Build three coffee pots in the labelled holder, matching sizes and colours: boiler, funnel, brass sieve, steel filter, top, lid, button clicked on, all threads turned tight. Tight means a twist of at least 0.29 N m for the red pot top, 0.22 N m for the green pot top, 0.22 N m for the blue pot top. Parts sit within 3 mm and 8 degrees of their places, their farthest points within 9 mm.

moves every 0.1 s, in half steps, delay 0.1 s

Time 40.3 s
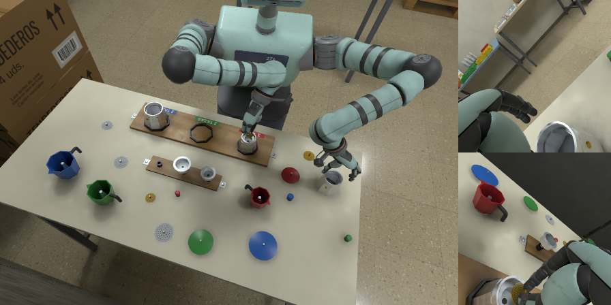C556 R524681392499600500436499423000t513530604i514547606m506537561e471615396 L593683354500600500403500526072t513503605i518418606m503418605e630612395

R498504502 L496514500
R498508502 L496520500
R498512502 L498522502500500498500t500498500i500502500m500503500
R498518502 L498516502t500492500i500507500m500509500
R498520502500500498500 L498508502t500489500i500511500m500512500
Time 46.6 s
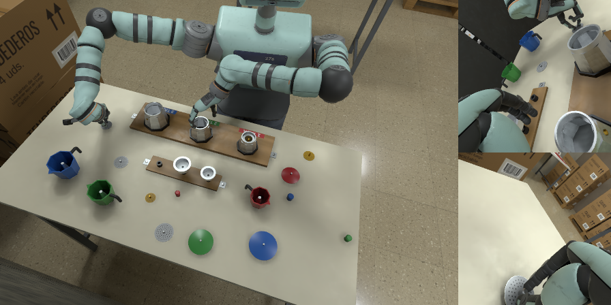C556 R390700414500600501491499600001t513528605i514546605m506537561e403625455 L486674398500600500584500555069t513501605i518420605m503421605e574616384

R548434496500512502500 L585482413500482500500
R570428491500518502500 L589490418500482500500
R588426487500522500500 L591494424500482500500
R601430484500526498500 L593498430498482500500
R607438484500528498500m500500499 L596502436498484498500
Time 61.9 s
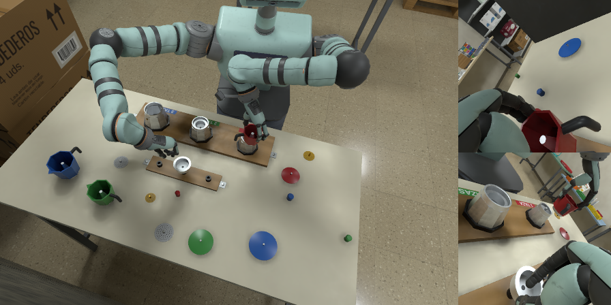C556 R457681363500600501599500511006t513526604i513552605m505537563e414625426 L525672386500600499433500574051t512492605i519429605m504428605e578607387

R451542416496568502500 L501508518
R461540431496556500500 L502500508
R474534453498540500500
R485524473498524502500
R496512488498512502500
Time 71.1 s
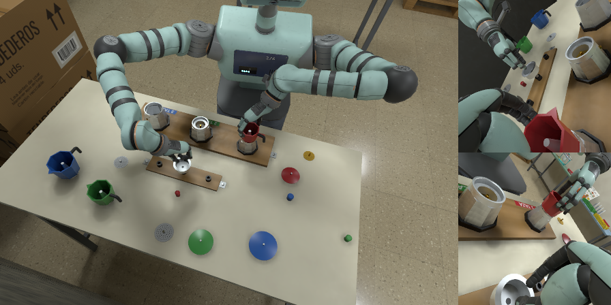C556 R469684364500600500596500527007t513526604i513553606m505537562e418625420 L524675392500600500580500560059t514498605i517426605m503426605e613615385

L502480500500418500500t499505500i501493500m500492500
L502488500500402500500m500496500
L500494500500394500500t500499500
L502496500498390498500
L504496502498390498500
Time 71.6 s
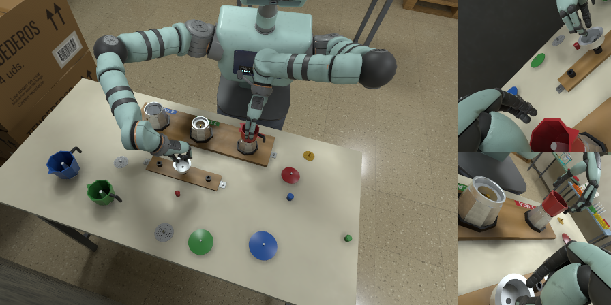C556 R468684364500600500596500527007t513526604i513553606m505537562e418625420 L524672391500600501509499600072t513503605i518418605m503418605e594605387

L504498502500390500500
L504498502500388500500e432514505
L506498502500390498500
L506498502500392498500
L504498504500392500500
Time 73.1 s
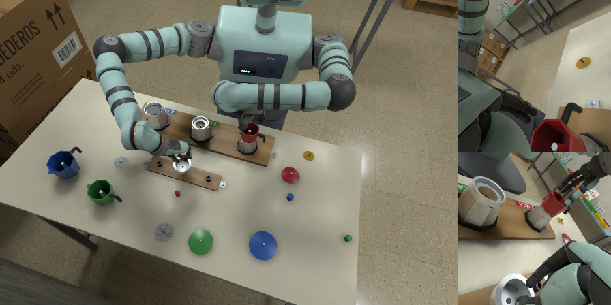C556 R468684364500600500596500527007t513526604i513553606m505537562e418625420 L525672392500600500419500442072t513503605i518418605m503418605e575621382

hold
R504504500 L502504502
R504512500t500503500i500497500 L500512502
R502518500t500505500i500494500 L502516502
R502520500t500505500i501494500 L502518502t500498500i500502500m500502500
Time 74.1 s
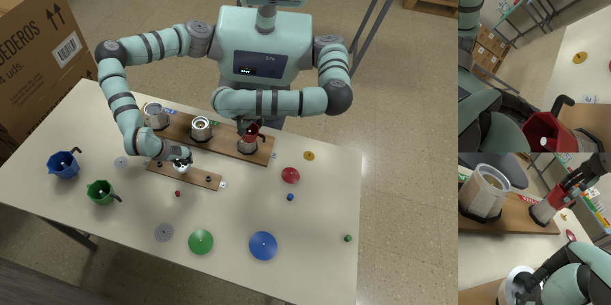C556 R469689364500600500597500526005t513526605i513551606m505537562e418628419 L524677392500600500418500442054t513495605i518428606m503428606e575625381

Rt500493500i499508500 L502498502500534500500t501478498i499512499m500505499
R502498502500498502500t500492501i499509501 L500498500498564500500t502462492i499521496m501510497
Rt500491501i499510501 L502498500500590500500t502460490i499523496m501512497
R500498502t500490501i499511501 L502496500500604500500t501465492m501513497
R502496502t500489501i499512502 L502496500500610500500t501471494i500518497m500510498
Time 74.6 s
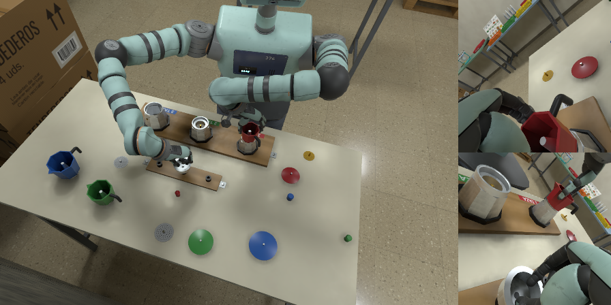C556 R469689364500600500596500527008t513525604i513554604m505537562e418628419 L524677391500600500400500495051t514493605i517429605m503429605e570615385

R502496502t499488501i499512502 L502496500500612500500t500479497i500514499m500508499
R502492500t499487501i499512501 L502496500500612500500t499484498i501510499m500506499e522466511
R502482500t499486501i499513501 L500496500500612500500t499488499i501507499m500504499
R504472502t498485501i498514501 L500496500500610500500t499491500i500505500m500503500
R502470506t499484502 L500496502500606500500t499493500i500503500m500502500
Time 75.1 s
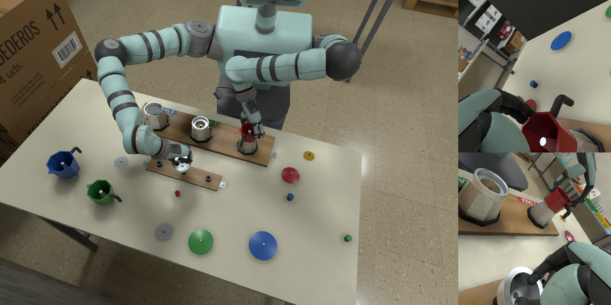C556 R469686364500600500596500527010t513524603i514555604m505537562e419627419 L524677391501600500448500586053t513495604i518430605m503429605e573603390

R498468510i498516502 L500496504498598502500t499495500i500502500m500501500e574502487
R489464522500496500500t499482502i498517502 L502498502500574502500t500498500i500501500m500501500
R479458539500492500500 L502496502500546500500t500501500i501500500m500500499
R468452559500488500500t498480502i497518501 L500494502500522500500i500499500m500499500
R459452578500484500500t498479502i497519501 L500492502500502500500t499501500i500498500m500498500
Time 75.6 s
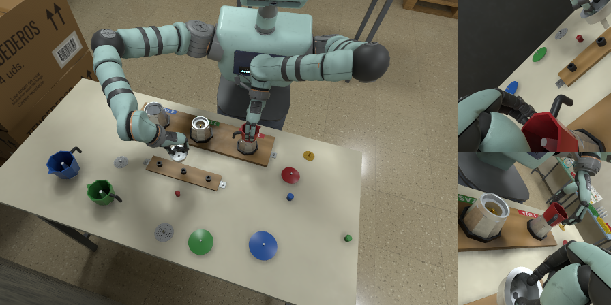C556 R465677370499600500595501531010t513524603i513555605m505537562e416623424 L524677391501600499516501599056t514497604i518428605m503429605e588601389

R453454590500482500500t498478501i497520500 L502484502500484502500t499502500i500498500m500497500
R452456596502480500500t498477501i497521501 L502476502500468502500t500505500i500494500m500494500
R450462596502480500500t499476500i498522500 L502476500500442500500t500508500i500492500m500492500
R450468594502480500500i498523500 L504480500500418500500t500505500
R448478594502480500500t499475500i498524500 L504488502500402500500t500501500
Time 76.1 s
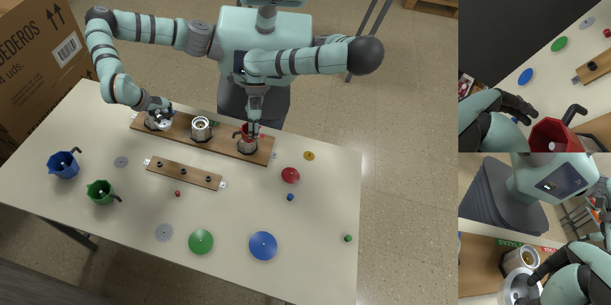C556 R452666394500600499588501547010t513524604i513555605m505537562e407619446 L524673391500600499483501599070t513503604i518421606m503421605e585599391

R450490592504482502500t498474500i497525500 L504494502500394500500
R459502582504484502500t498473500i497526500 L504498502500392500500e450526496
R469508567502486500500i497527500 L506498502500392500500
R478510547502490500500t498472500i497528500 L506498502500392500500
R487510529502492502500t499471499i497530499 L504500502500392500500
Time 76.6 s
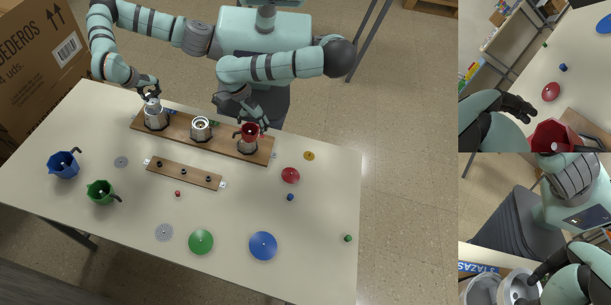C556 R440666416500600499581500559010t513523604i513555604m505537562e403621468 L524672391500600500407500537071t513503604i518419605m503419605e571602391

R495506514t499470499 L504500504500392500500e507558468
Rt499469499i497531499 L504498504500392500500
Rt499476500i498520501 L502498504500392500500
Rt499488501i499508501m500500499 L502500504500392500500
Rt499491501i499505501 L502498504500392500500
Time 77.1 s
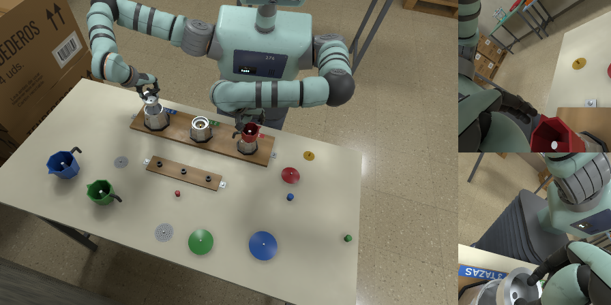C556 R438668418499600500579500561011t513523603i513554604m505537562e403621471 L524672392500600500428500430071t513503604i518419605m503419605e577623381

Rt499492501i499504501 L502498504500394500500e559606472
Rt500494501 L504498504500414500500
Rt500496501 L504498502500438500500
R502496504 L502496502500466500500
L500498504
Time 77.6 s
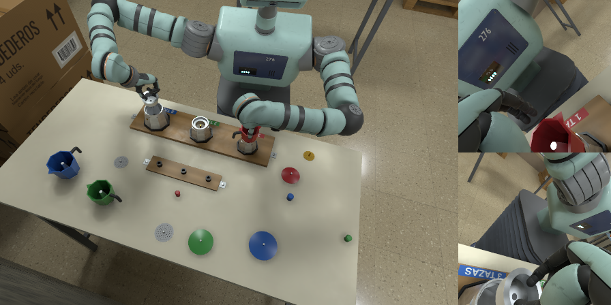C556 R438667418499600500579501561011t513522604i513553604m505537561e403622471 L524672392500600500488500401071t513503604i518419605m503419605e588641377

Rt500497501
hold
hold
hold
R504504504492500502500t500497500 L504504502
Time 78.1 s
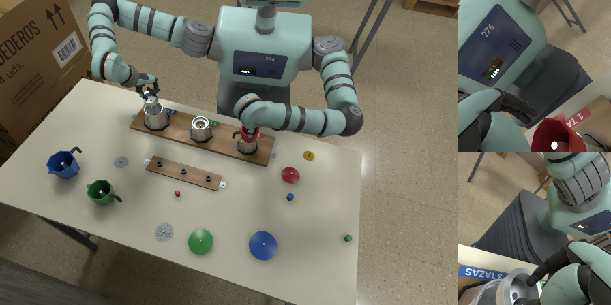C556 R438668418499600500579500561010t513523604i513554604m505537561e403622471 L524672392500600500490500400071t513503604i518419605m503419605e589643377

R504512504484500505500 L504512502
R504524506482500505500 L502516504
R504534506484500505500 L502518504t500497500i500502500m501503500
R504538504488498504500 L502514502t500491500i500508500m501508500
R502534502492500504500 L502508502t500488500i500512500m500512500
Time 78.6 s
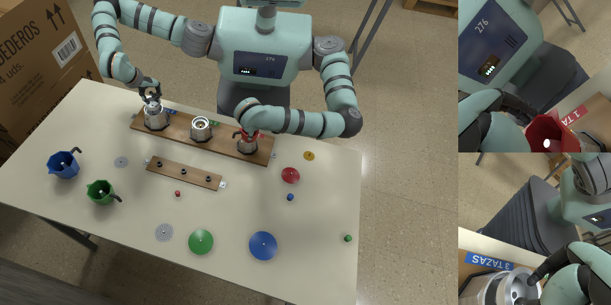C556 R438675418496599487579511561010t513523604i513555605m505537561e404622476 L524676392500600500490500401068t513501605i518420605m503421605e590645377

R502522502496500502500 Lt499488500i500511500m500512500
R502510502 L502498502500502500500t500501500i500511500m500511500
R504504504502500498500 L502498502500516500500t500486499i500507499m500503499
R504500504506500494500 L502498502500534500500t502469495i499515498m500506498
R500500500509500486500 L502498500500560500500t503455488i499521496m500509497
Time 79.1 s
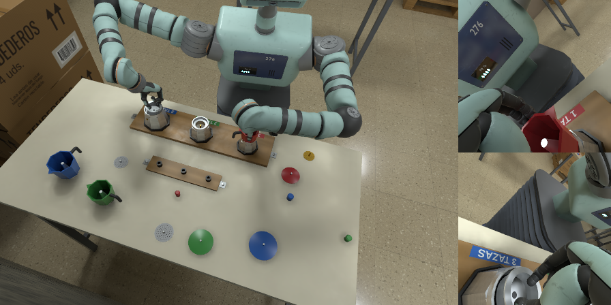C556 R439680419496599486579512561010t513523604i513555605m505537561e404623477 L524677392500600501481501402053t514496604i518431605m503430605e589644377

R496502498513500481500 L504498500498584500500t502461491i499521497
R496504498510500488500 L502496502498598500500t501468493i500520497
R500502500 L504496502500604500500t500477497i500515499m501509499
R502498502 L504496500500606500500t499484498i500510499m501506499
L504496500498608500500t498488499i500508499m501505499
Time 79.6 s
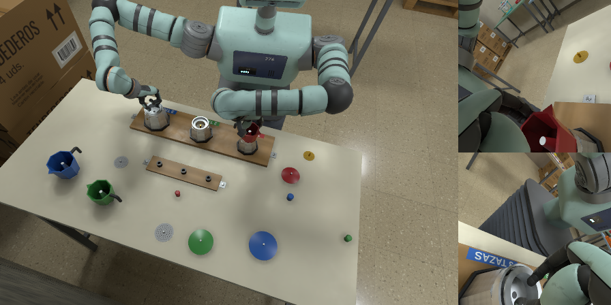C556 R438681418506600494579499561010t513523604i513555605m505537561e403623473 L524678392500600500414501449052t514493605i517429605m503429605e575623381

L502496500500608500500t498490500i500506500m500504500
L502496500500606500500t499492500i501504500m500503500e487450527
L502496502500606500500t499493500i501503500m500502500
L500498502500606500500t500491500
L500498500500606500500t500487499i500507499m500504499
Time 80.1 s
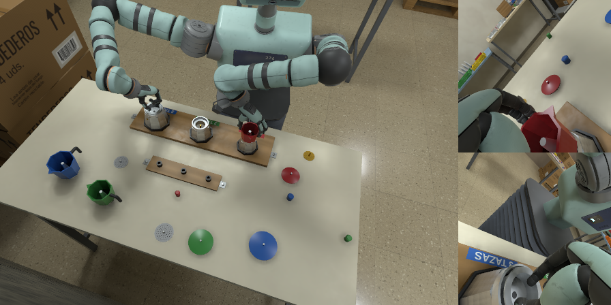C556 R438681418506600493579500561010t513523604i513555605m505537561e403622473 L524678391501600499417501556054t513495604i518429605m503429605e570604390

L500496500500604500500t500483499i500509500m500506500e542478500
L500496502500600500500
L500498502500594502500t500488500i500506500m500504500
L502498502500570502500t500496500i500502500m500501500
L502496502500544500500t500501500i500500499m500499500
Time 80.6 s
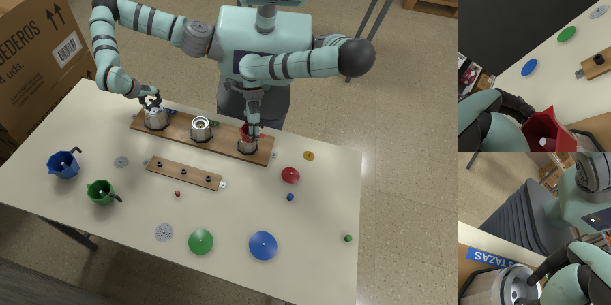C556 R438681418506600493579500561010t513523604i513555605m505537561e403622473 L524678391500600499486501599053t513495605i518429606m503429606e580600390

L500494502500520500500t500501500i500499500
L500492500500500500500t499502500i500498500m500498500
L502484502500484500500t499502500i500497500m500497499
L504476502500468502500t500505500i500493500m500493500
L504476502500442502500t500508500i500492500m500492500
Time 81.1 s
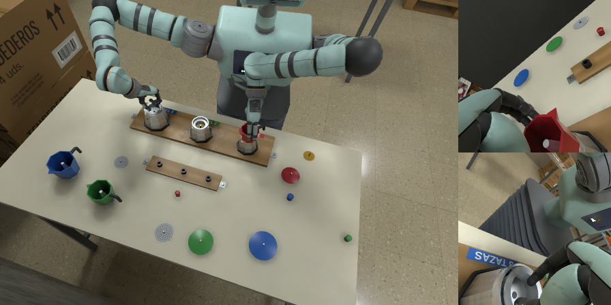C556 R438681418506600493579500561010t513523604i513555605m505537561e403622473 L524676391500600499492501600059t512498604i518426605m503426605e584599390

L504480500500418500500t500508500
R502498502 L502486502500402500500t500502500e444512504
L502494502500394500500t500498500
L504498502500392500500
L506498504500392500500
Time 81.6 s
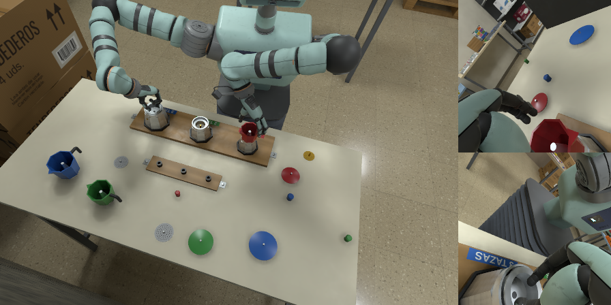C556 R438681418506600493579500561010t513523604i513555605m505537561e403622473 L524672391500600499413500550072t513503605i518419605m503419606e570601392

L506498504500392500500
L504498504500392500500e499556470
L502498504500392500500
L504500504500392500500
L504500504500392500500
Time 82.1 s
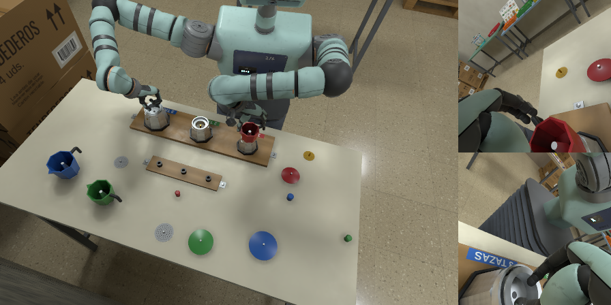C556 R438681418506600493579500561010t513523604i513555605m505537561e403622473 L524672392500600500409500459071t513503605i518419605m503419606e571613386

L502498504500392502500
L502498504500392500500
L502498504500394500500e563602480
L502498504500412500500
L502498502502438500500
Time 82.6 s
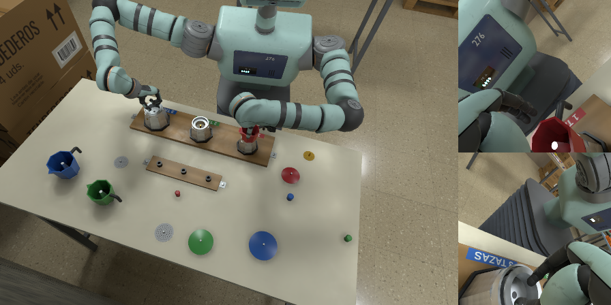C556 R438681418506600493579500561010t513523604i513555605m505537561e403623473 L524673392500600500492500400071t513503605i518419605m503419606e590642377

L502498502502466500500
L502498502
hold
hold
R502506502 L502504502498504500500
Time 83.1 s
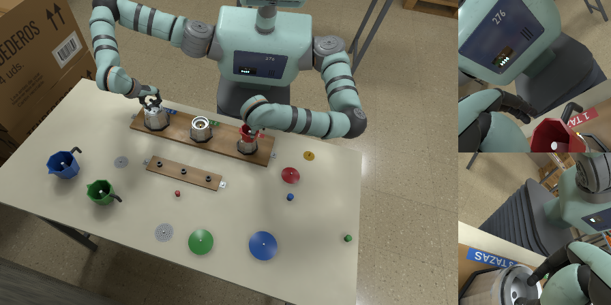C556 R438681418506600493579500561010t513523604i513555605m505537561e403622473 L524673392500600501507501400071t513503605i518419605m503419606e593645377

R502512502 L502512504498506498500
R502512502 L502518504
R502508502t499500500i500495500 L502518502t500498500i500503500m500502500
R502504502t501511497i502484496m500500498 L504514502t500492500i500508500m500508500
R502498502500502500500t502525491i505472488m500500497 L504506502t500489500i500512500m500511500
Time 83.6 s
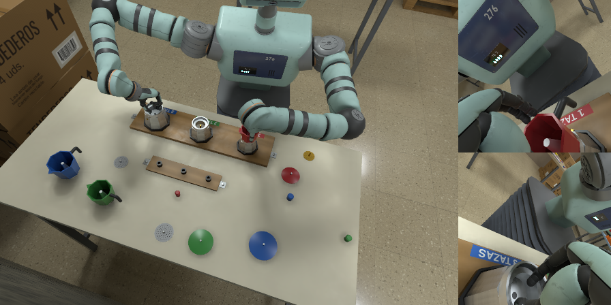C556 R438685418506600493579500561009t513523604i513553605m505537561e403623472 L524677392501600500505500400069t513502605i518420605m503420606e592647377

R504490502t504533483i507467480 L502500502t500489500i500512500m500512500
R502484502t499493503i498509504m500500503 L502498504500502500500t500497500i500511500m500511500
R502478502498498502500t500495503 L502498504500512500500t500487500i499507500m500502499
R502474502t501501501i499503502m500500503 L502498502500526502500t502470496i499516498m501506498
R502474502t502519493i503483492m500500498 L502498500500548500500t503456489i499523495m501509497
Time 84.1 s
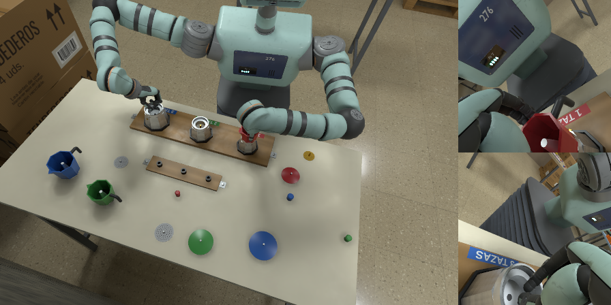C556 R438682418505600493579500561000t513529604i514547605m505537562e403622473 L524678392501600500498500400053t513496605i518430606m503430606e592646377

R502478502502500500500t500497501i499506501m500499500 L502498502498566500500t502458489
R502476502504500502500m500500501 L502498502498576500500t502458488i500527494m500514497
R502470502506500506500t500492502 L504496502500580500500
R504466500508500508500 L504496502500578500500
R506468500510500508500 L504496502500574500500i500528493
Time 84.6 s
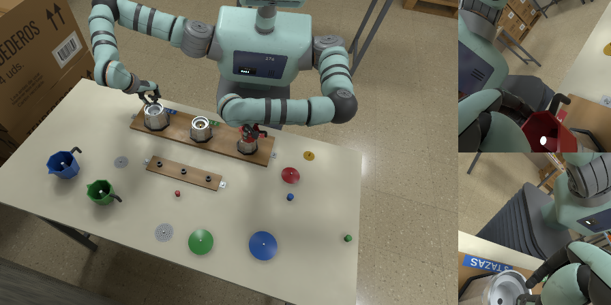C556 R438675418502600496579500561004t513527604i513552605m505537563e403622473 L524678392500600500438500422050t517493605i517429605m502430605e580631379

R506480500 L506496500498558500500t495459487
R504492500 L506496500498538500500t491459487i501529493m502512497
L506496500500520500500
L506496500500510500500t487460487i503530493
Lt486460487
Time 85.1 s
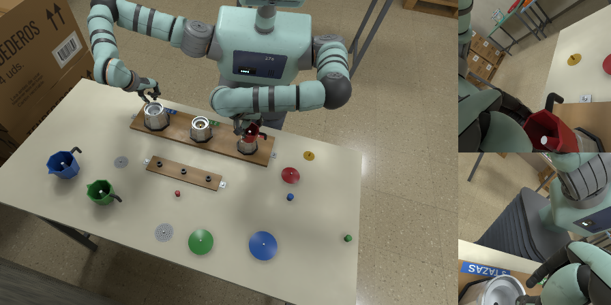C556 R438672418500600500579500561006t513526604i513552606m505537563e403622470 L524678392501600500414501448049t523492604i513429605m502432605e573621382

Lt485460487m503511497
Lt490466492i503525496m502509498
L504496500498500502500t495489500i502508500m501503500
L504496500498494502500t501500500i500499500m499500500
L504496502500494500500t501501500i500499500m500499500
L502494502500496500500t501501500i500498500m500498500
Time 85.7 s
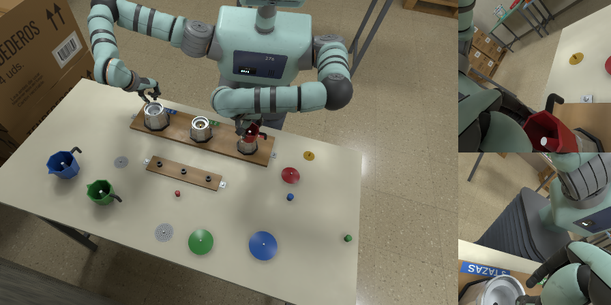C556 R438672418500600500579500561006t513526604i513552606m505537563e403622471 L524678392500600500417500445053t523495604i513428605m501431605e574621382

L502484502t500501500i500498500m500498500
L502472502t498505500i500494500m500494500
L502464502500506502500t493510500i502487500m501488500
L502460504500508502500t491509499i504487499m502487499
L502464504500506500500t492504500i504495500m502494500
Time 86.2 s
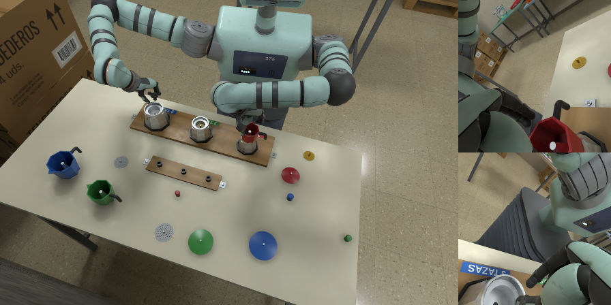C556 R438672418500600500579500561006t513526604i513552606m505537563e403622471 L524672392500600500416500446070t520502605i514416605m502422606e574618383

L502472502500506500500i503503500
L502484502t498498500i502504500
Li501502499m500501500
L504496502t499499500
hold
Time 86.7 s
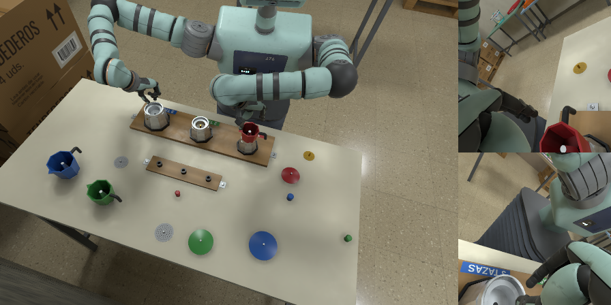C556 R438672418500600500579500561006t513526604i513552606m505537563e403622471 L524667392500600500414500449071t514502604i518420606m503418605e574612385

B500500499
L502498502 B500497491
B500493476
B501488460
B501484447
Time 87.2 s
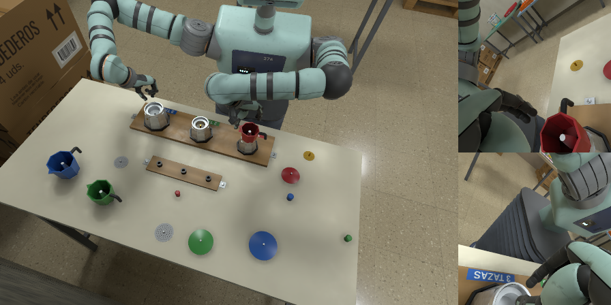C556 R434672423499600500582500557006t513526604i513552606m505537563e402622475 L519667393499600500412499453071t513503604i518419605m503419605e569612384

B500481438
B500481435
B501481437
B501483443
B500487455
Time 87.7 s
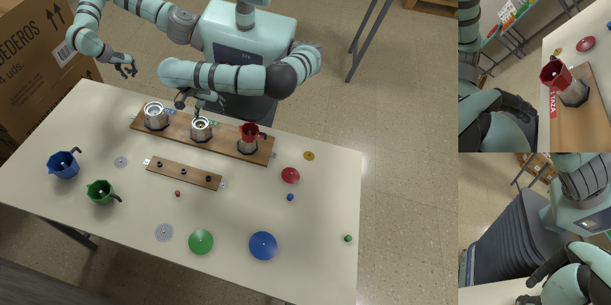C556 R411672450500600500593500537006t513526604i513552606m505537563e393622507 L487667401500600500403500475071t513503604i518419605m503419605e536612381

B500491470
B500496486
hold
hold
hold
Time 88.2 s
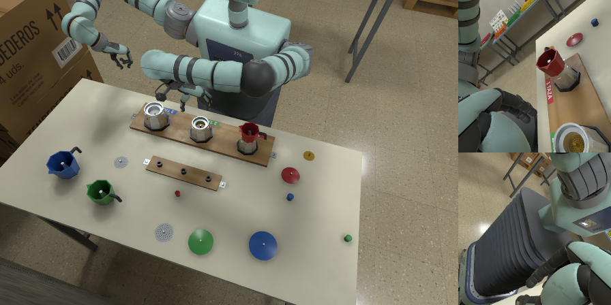C556 R406672460500600500596500529006t513526604i513552606m505537563e392622522 L478667405500600500402500482071t513503604i518419605m503419605e522612381

hold
hold
hold
hold
hold
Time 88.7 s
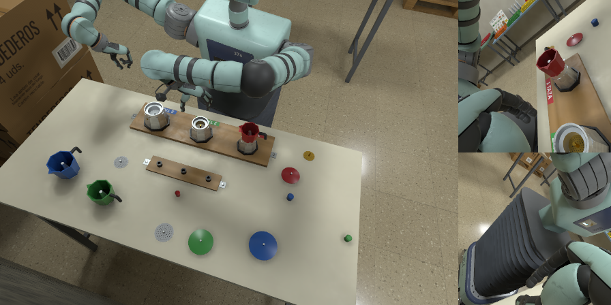C556 R406672460500600500596500529006t513526604i513552606m505537563e392622522 L478667405500600500402500482071t513503604i518419605m503419605e522612382

Lm500501500
Lt500502500i499498500m500510499
Lt500504500i497495500m500531488
Lt500506499i496493499m501542468
Lt500506499i496495499m502533462
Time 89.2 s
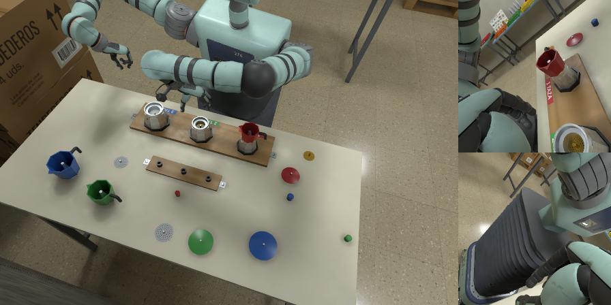C556 R406672460500600500596500529006t513526604i513552606m505537563e392622522 L478667405500600500402500482066t513506604i516415605m503439600e522612382

hold
hold
Lm500501494
hold
L507496501500498500500t500496501i500505501
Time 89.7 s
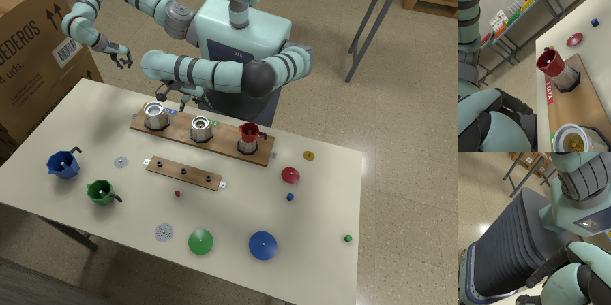C556 R406672460500600500596500529006t513526604i513552606m505537563e392622522 L478667405500600500402500482061t513510603i513411604m505463564e522612381

L517494499500494500500t500490501i500510501m500500499
L534492494500486500500t500488501i500511501
L556492489500474500500t500487500i500513500
L577492487500464500500t500488500i500512500
L595490484500456500500t500488500i500512500
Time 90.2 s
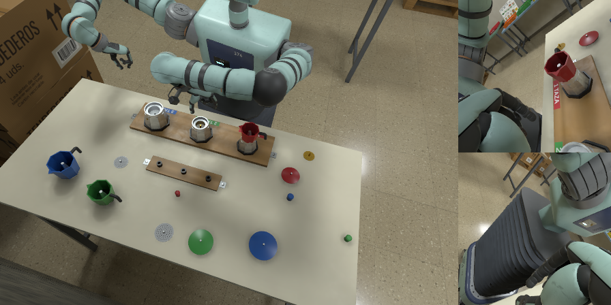C556 R406672460500600500596500529006t513526604i513552606m505537563e392622521 L487666403499600500405499467040t513497605i513426605m505463563e529614376

L605490482502450499500t500487500i500512500
L610492482502448499500t500489500i500512500
L610496482501448497500t500491500i500512500
L610500482501446497500t500491500i500505500
L610504482501446497500t500492500i500505500
